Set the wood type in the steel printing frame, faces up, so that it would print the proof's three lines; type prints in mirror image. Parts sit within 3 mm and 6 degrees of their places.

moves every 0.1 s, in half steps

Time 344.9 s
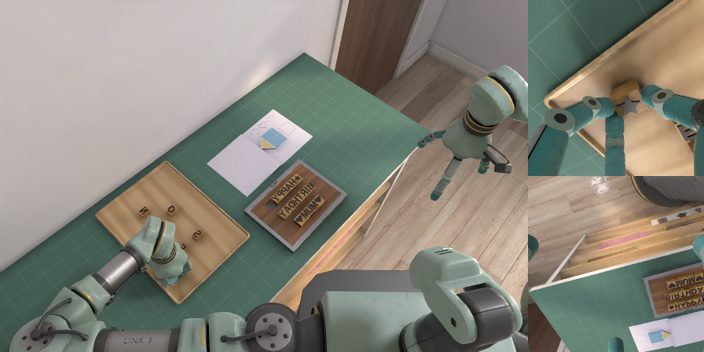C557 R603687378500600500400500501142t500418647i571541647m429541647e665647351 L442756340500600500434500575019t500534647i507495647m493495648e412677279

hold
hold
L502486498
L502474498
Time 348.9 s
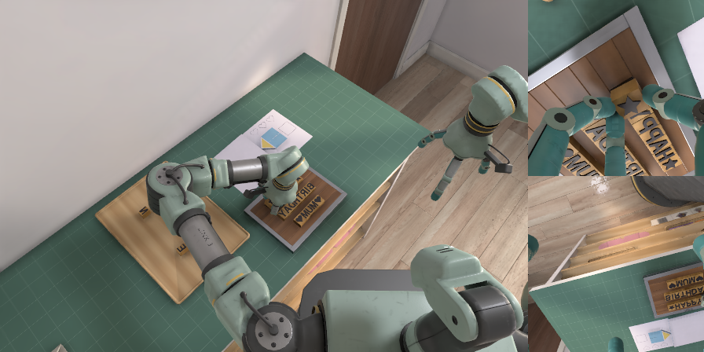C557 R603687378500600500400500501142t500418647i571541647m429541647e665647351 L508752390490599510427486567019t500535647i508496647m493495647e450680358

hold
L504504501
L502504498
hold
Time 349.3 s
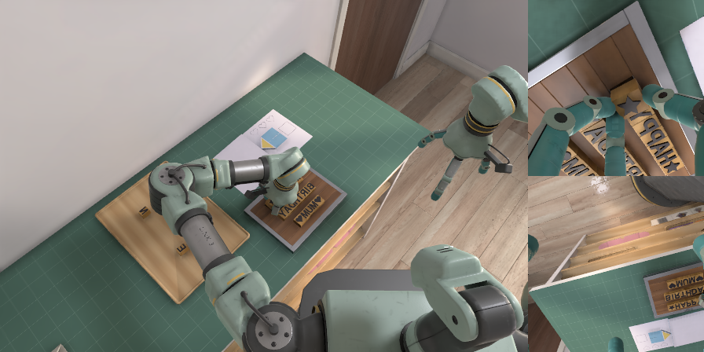C557 R603687378500600500400500501142t500418647i571541647m429541647e665647351 L509754391490599510427486567019t500535647i508496647m493495647e451681358

L501500496500500498500
L498498498494500491500
L496498501487500485500
L493500503485500485500
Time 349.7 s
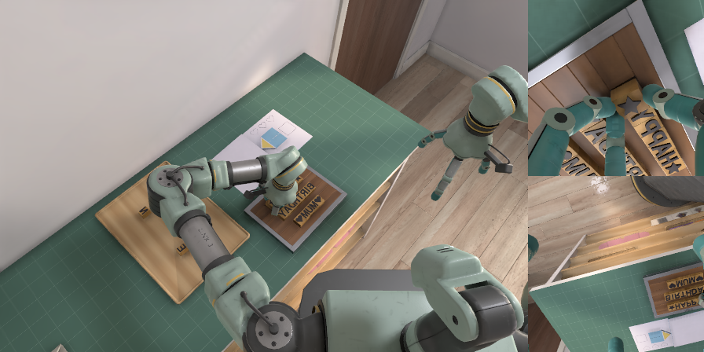C557 R603687378500600500400500501142t500418647i571541647m429541647e665647351 L509754391494600507427491568019t500535647i508496647m493495647e450682357

L496506499490500490500
L498506498495500495500
L501504496
L501500496
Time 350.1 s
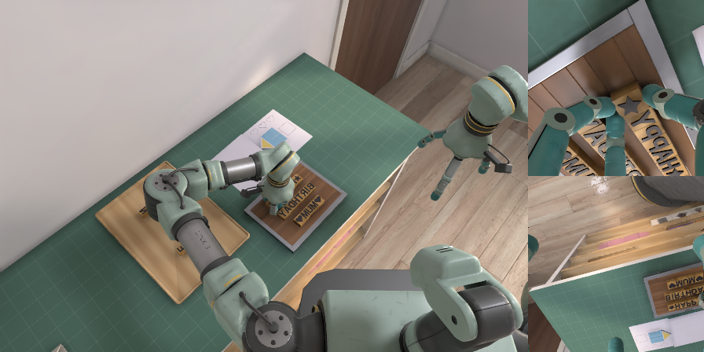C557 R603687378500600500400500501142t500418647i571541647m429541647e665647351 L508756391499600502427498568019t500535647i508496647m493495647e448684356

hold
hold
hold
hold
L503498496
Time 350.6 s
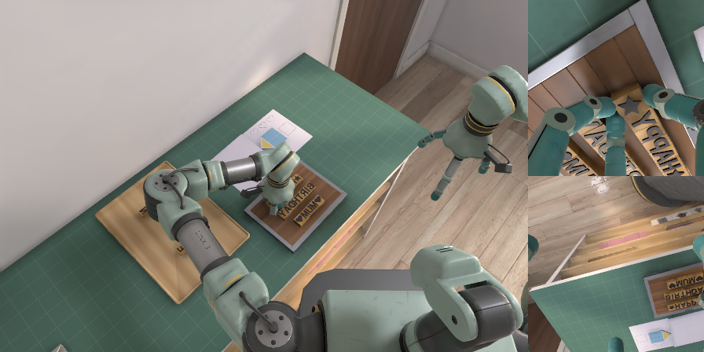C557 R603687378500600500400500501142t500418647i571541647m429541647e665647351 L508756391499600502427498568019t500535647i508496647m493496647e448684356

hold
hold
Lt500507500i503498500m497498500
hold
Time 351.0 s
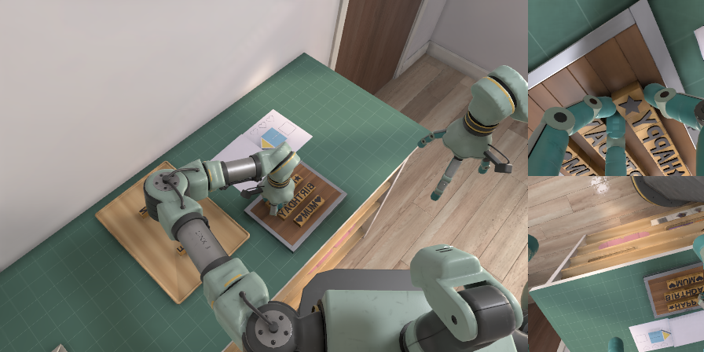C557 R603687378500600500400500501142t500418647i571541647m429541647e665647351 L508756391499600502427498568022t500538647i508496646m492495647e448684356

Lt500507500
Lt500505499
Lt500499500
Lt500497500
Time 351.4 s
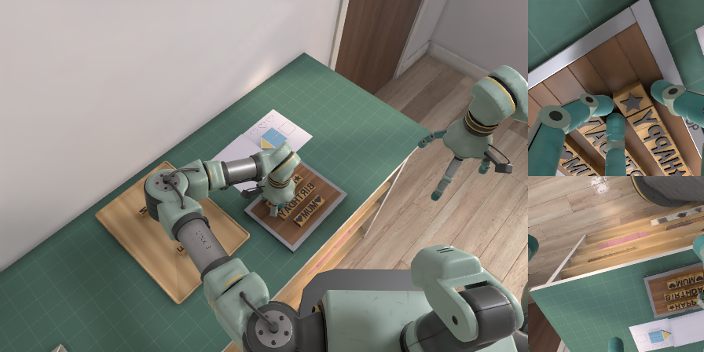C557 R603687378500600500400500501142t500418647i571541647m429541647e665647351 L509756391499600502427498568028t500543647i510494647m490494647e448684356

hold
Lt500498500
Li499500500
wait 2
L500470498
L500438498t500499500
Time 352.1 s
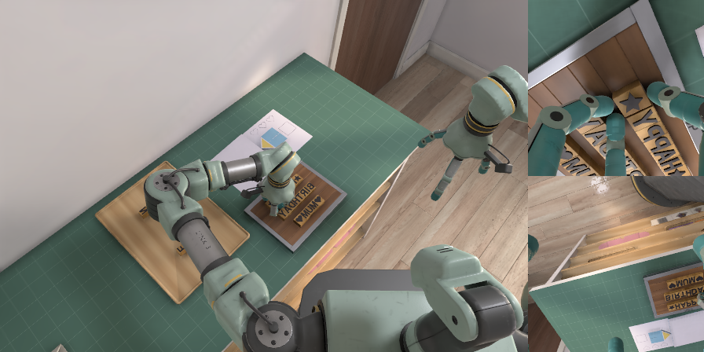C557 R603687378500600500400500501142t500418647i571541647m429541647e665647351 L509755391499600502427498568026t500540647i510494647m490494647e448684356

L500402498
L498386498
L490382500
L477392503
